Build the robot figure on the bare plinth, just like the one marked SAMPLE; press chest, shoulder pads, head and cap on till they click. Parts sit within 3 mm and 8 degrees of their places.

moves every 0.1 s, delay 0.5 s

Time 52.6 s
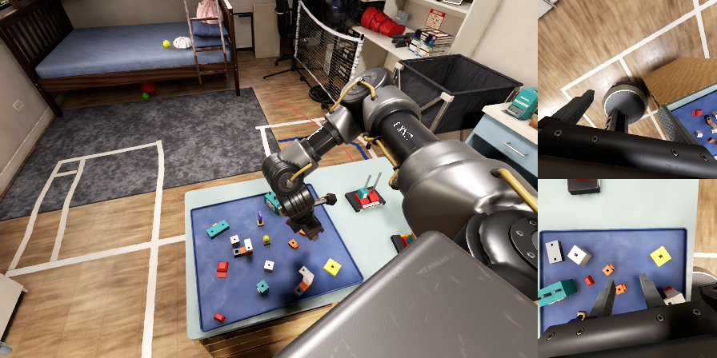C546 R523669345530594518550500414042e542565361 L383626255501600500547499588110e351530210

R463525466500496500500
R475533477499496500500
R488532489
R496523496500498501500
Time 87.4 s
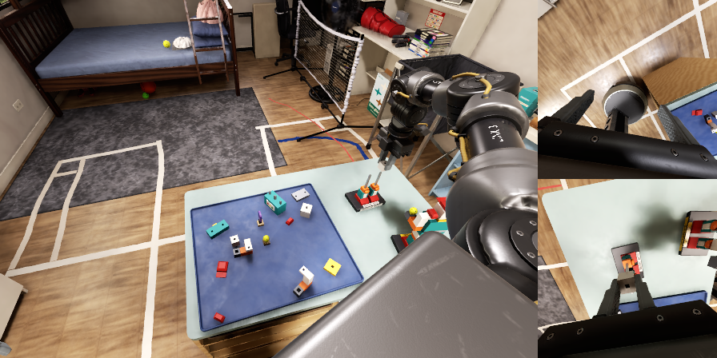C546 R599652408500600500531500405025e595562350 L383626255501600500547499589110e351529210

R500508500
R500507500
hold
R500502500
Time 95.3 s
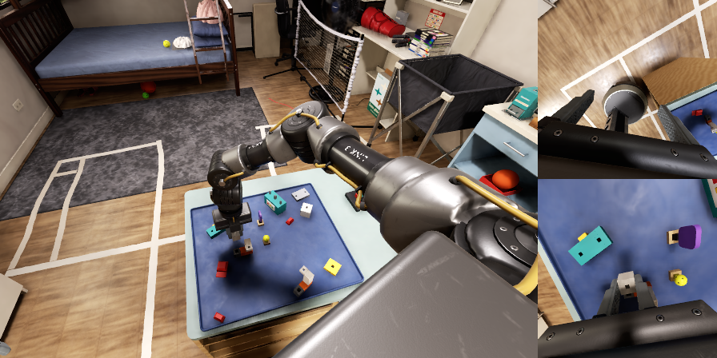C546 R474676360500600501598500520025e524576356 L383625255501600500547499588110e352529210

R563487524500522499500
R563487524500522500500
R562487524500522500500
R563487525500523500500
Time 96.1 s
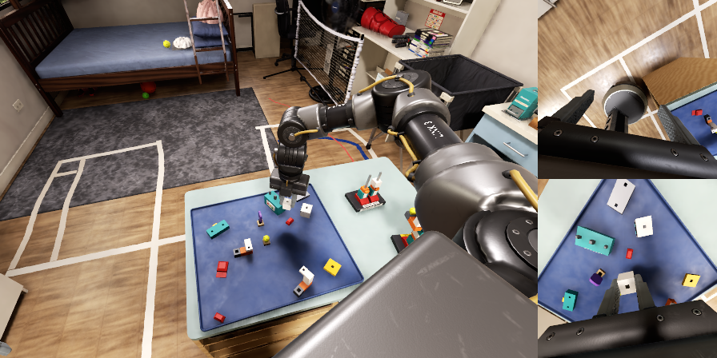C546 R523662379500600500591500459025e570565359 L383626255501600500547499588110e351529210

R562487524500522500500
R562488524500522500500
R561488524500522499500
R557489522500521499500
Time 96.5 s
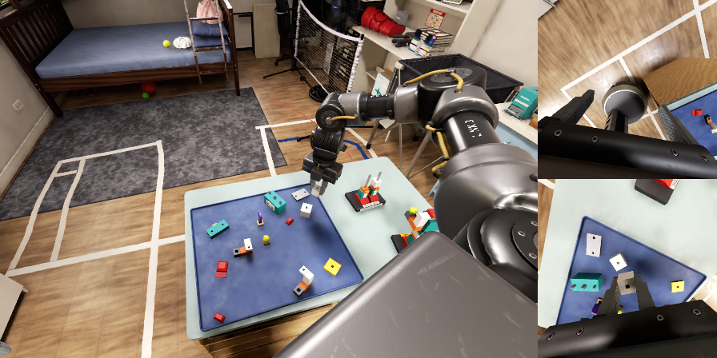C546 R548657389500600500574500432025e587561354 L383625255501600500547499589110e351529210

R551492520501518499500
R540498516501514499500e500497500
R529503512500511499500e495501502
R514503507500506500500e495500502
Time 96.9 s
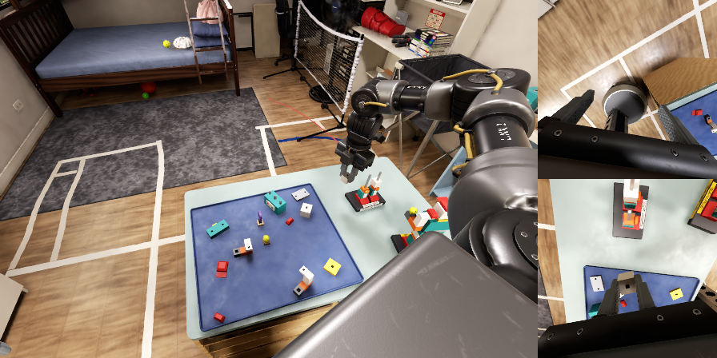C546 R570653397500600500553500415025e597559349 L383625255501600500547499589110e351529210

R505502502e499503500
R500499500e500499499
hold
hold
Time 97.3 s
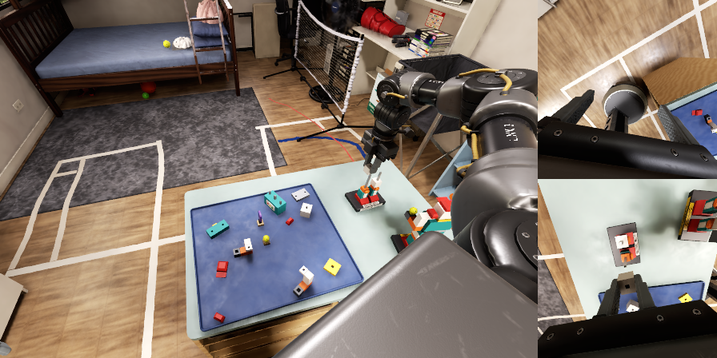C546 R587651404500600500533500406025e598559349 L383625255500600501547499588110e351529210

R500505500
R500509499
R500510499
R500508500
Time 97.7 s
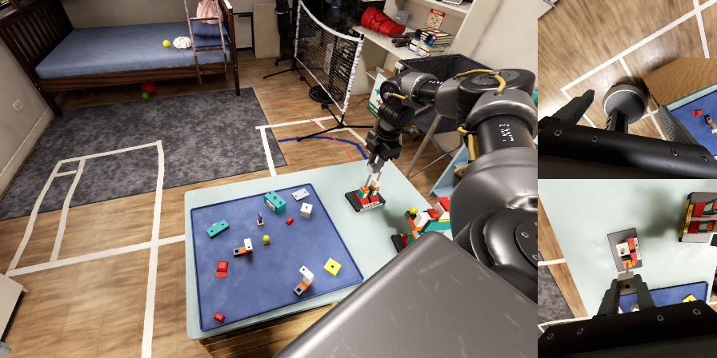C546 R588652404500600500532500405025e598560349 L383626255501600500547499588110e351529210

R500507500
R500507500
hold
R500502500
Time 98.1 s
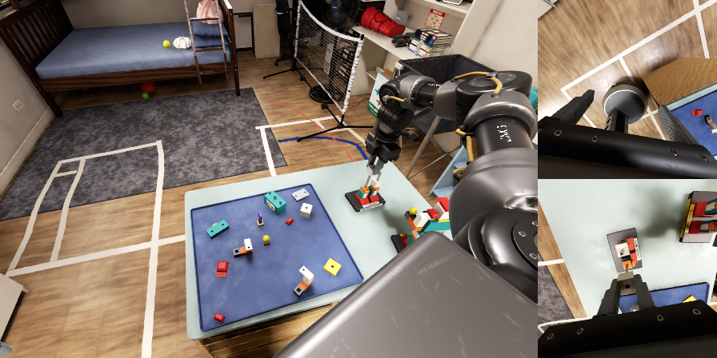C546 R588655404500600500532500405025e597561349 L383626255501600500547499588110e351529210

hold
hold
hold
R500506500
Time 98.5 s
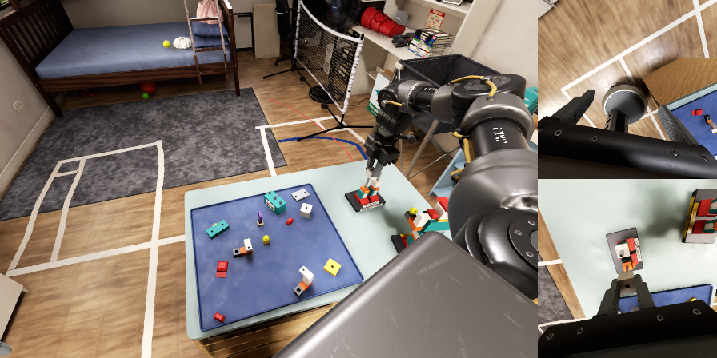C546 R588658404500600500532500405025e597562349 L383626255501600500547499588110e351529210

R500513500
R500522499
R500526500
R500527500
R500523500
R500516499
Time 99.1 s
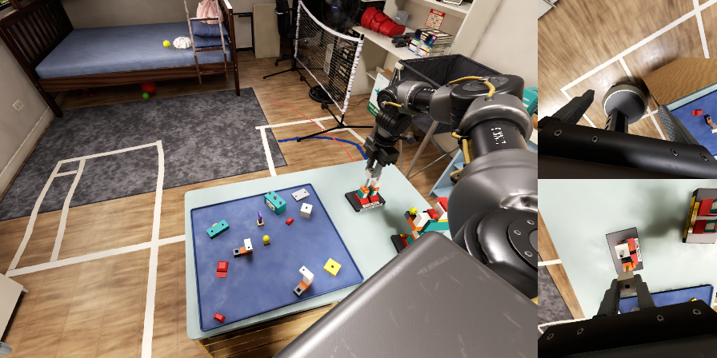C546 R588660404500600500532500405025e595564350 L383626255501600500547499589110e351529210

R500510500
R500505500
R500503500
hold
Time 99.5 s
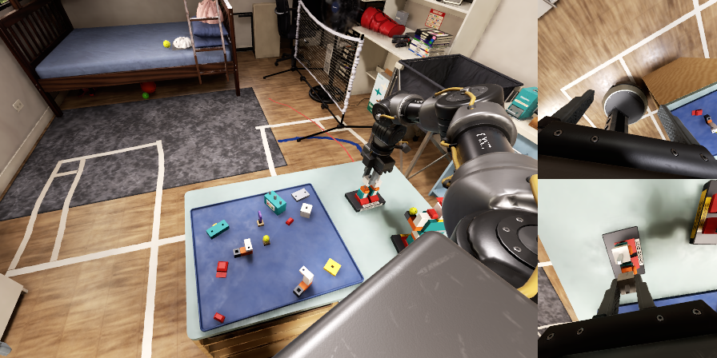C546 R588670404500600500532500405025e592570351 L383626255501600500547499589110e351529210

hold
R500500500
hold
hold
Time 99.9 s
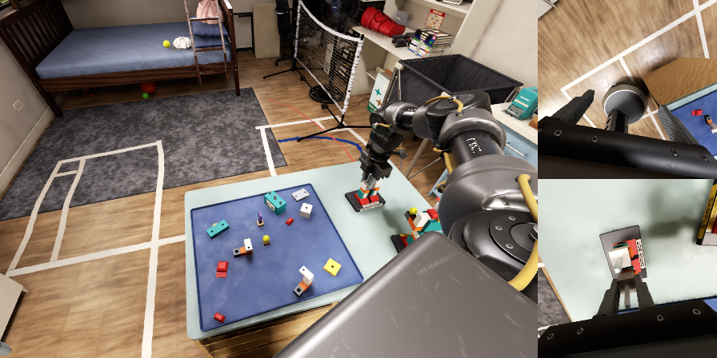C546 R588673404500600500532500405025e591572351 L383626255501600500547499589110e351529210

R500500499500500500510
R500500499500500500507
hold
R500500500
R500493500
R500481500500499500500
R493468498500494500500
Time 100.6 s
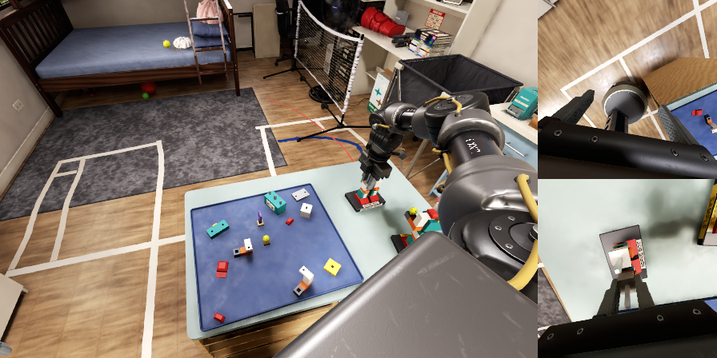C546 R588674404500600500532500405025e591572351 L383626255501600500547499589110e351529210

R482457495500486500500
R465462491500479500500
R448479487500476500500e497483504
R437498484500475500540
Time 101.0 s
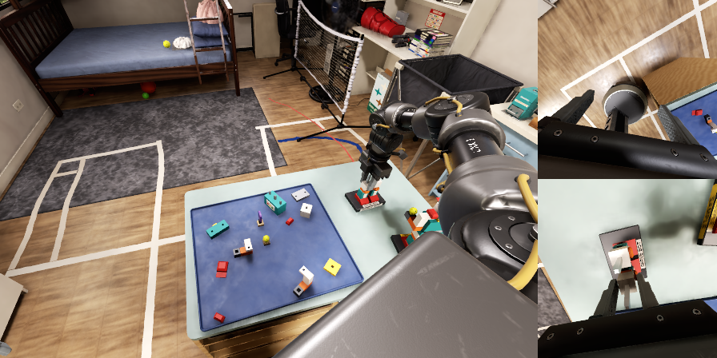C546 R588671404500600500532500405032e592570350 L383626255501600500547499589110e351529209

R434508484499476500540
R435512483499476500540
R434512483500475500540
R435511483500475500533
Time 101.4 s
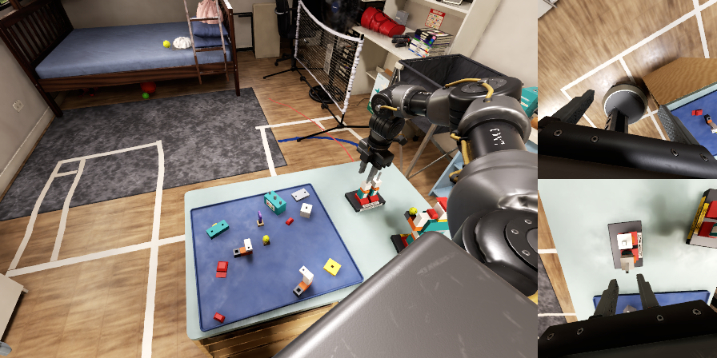C546 R579657402500600501551501414032e596561350 L383626255500600500547499588110e351529210

R434511483500476501500
R435512484500476501500e455505513
R435512484500476500500
R434512484500475500500
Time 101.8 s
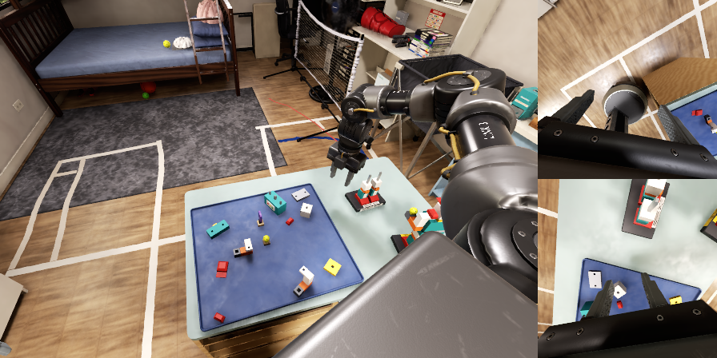C546 R553660395500600500577500436062e585562355 L383626255501600500547499589110e351529210

R435512483500476500500
R435512483500476500500
R436511484500476500500
R434511483500475501500
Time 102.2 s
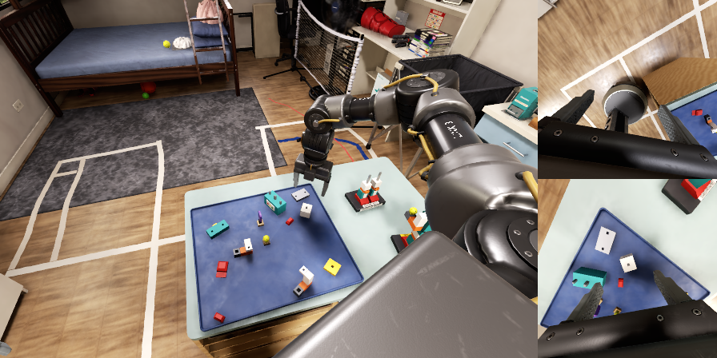C546 R526665389500600500594500466088e567565360 L383626255500600500547499588110e351529210

R435512483500476501500
R435512483500476500500e434509485
R436512484500476500500e433508479
R439515485500477500500e434512473
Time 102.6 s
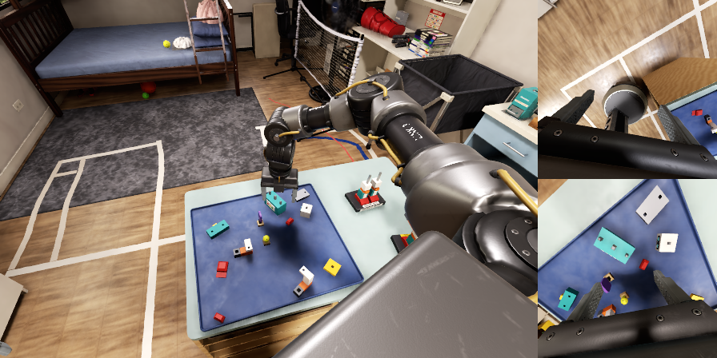C546 R496671381500600500600500504088e544569361 L383626255500600500547499589110e351529210

R447521487500479500500
R460525489501482501500
R476525494501486501500
R490521498500491501500
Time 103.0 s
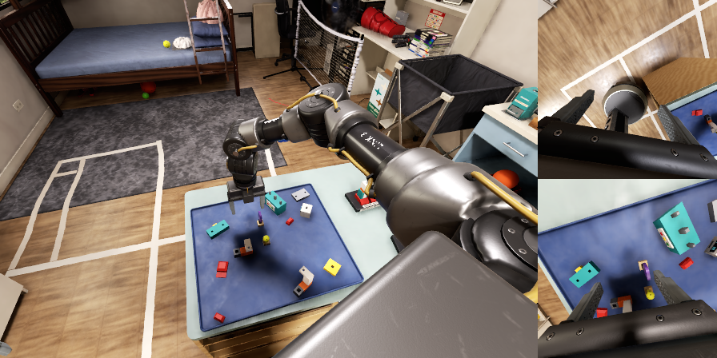C546 R470676374500600500593500538088e517572355 L383626255500600500547499589110e351529210

R497511500500496500500
hold
hold
hold
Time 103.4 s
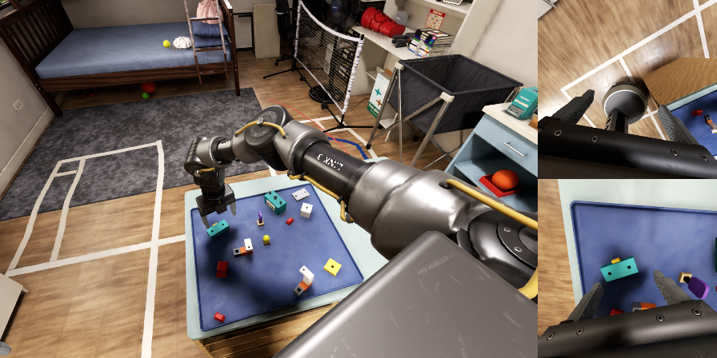C546 R454683370500600500581500558088e498581343 L383626255501600500547499589110e352529210

hold
R501506501
R502513501
R502517500501501500500
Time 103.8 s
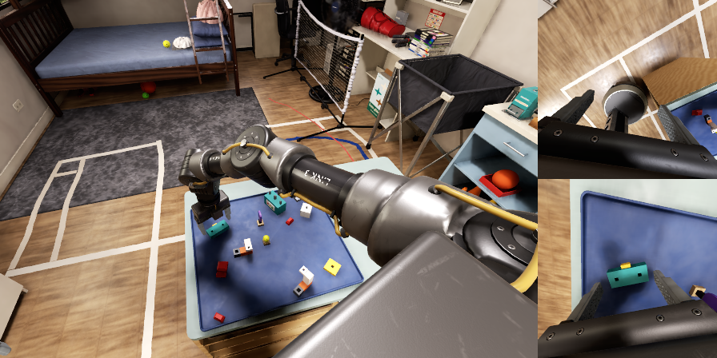C546 R452687370500600500577500563088e495584340 L383625255501600500547499588110e351529210

R500514500
R499511499
R499507500500500500460
R501504500500500500460
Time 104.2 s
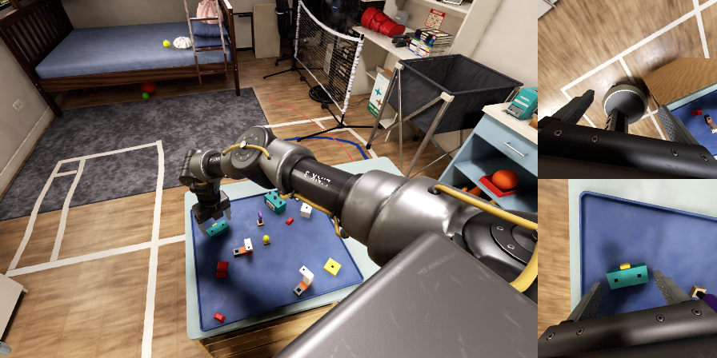C546 R453691370500600500578500563088e495586339 L383626255501600500547499589110e351529210

R500501500500500500460
R500500501500500500460
R500498500500500500490
R501488500500502500490
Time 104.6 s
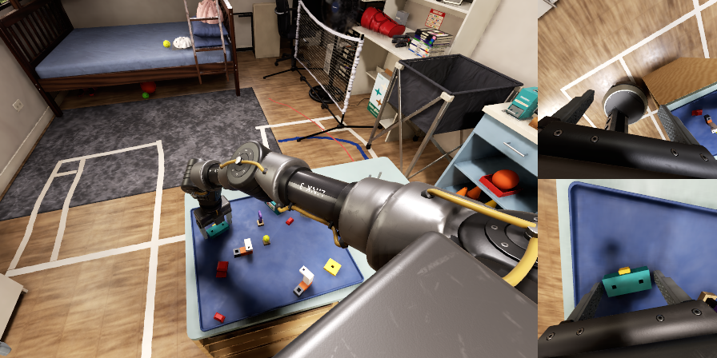C546 R452695370500600500578500562081e493591335 L383626255501600500547499589110e351529210

R502474501500506500490
R508460503500517500500
R518453504500528500500
R532456508499535501500
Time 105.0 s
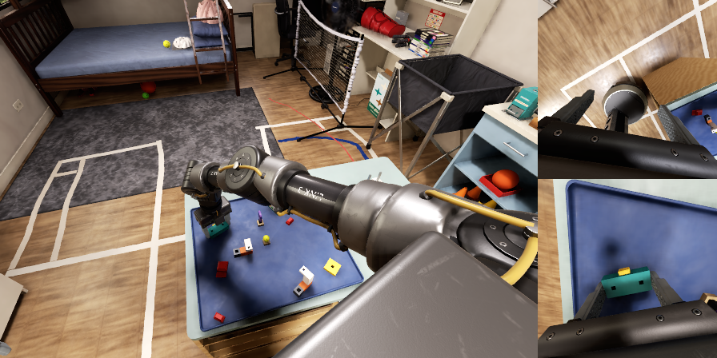C546 R452695370500600500578500562073e492591335 L383626255501600500547499589110e351529210

R544465511499536500500
R553476513499537500500
R556484514499537500500e557490521
R558488514499538500500
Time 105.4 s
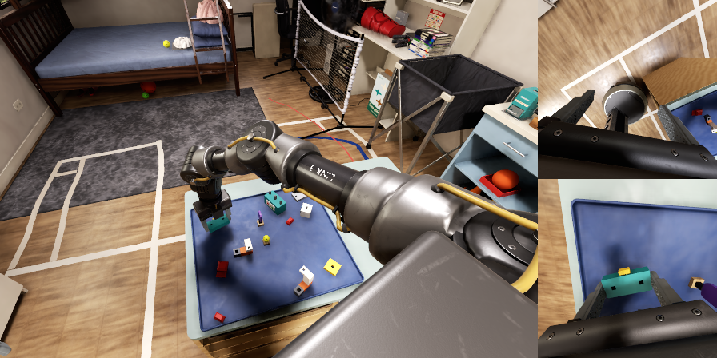C546 R456681371500600501590499544073e503579346 L383626255501600500547499588110e352529210

R558488514500537499500
R558488514500537499500
R557488514500536500500
R557488514499537500500
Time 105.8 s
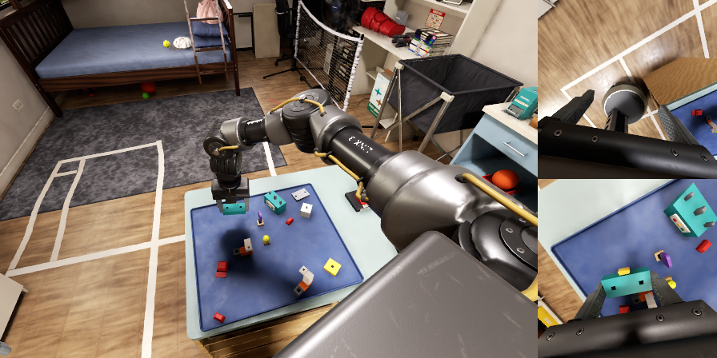C546 R475670376499600501600501494073e526572358 L383626255501600500547499589110e351529210

R557488514499537500500
R556488514500537500500
R556488514500536500500
R557488514500537500500e544491491
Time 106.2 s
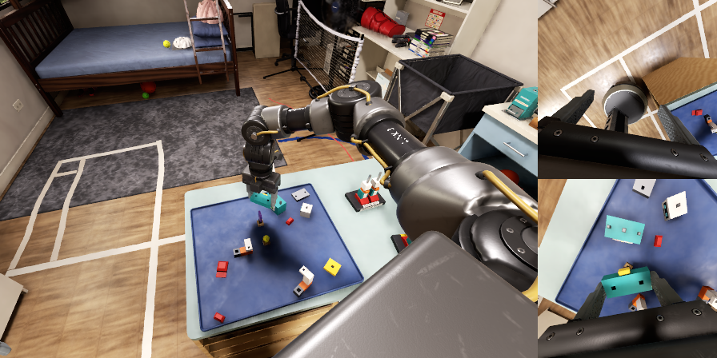C546 R498665382500600501584501445073e549570361 L383626255501600500547499589110e351529210

R557488514500537499500
R557487514500537499500
R557488514500537500500
R556488514500536500500
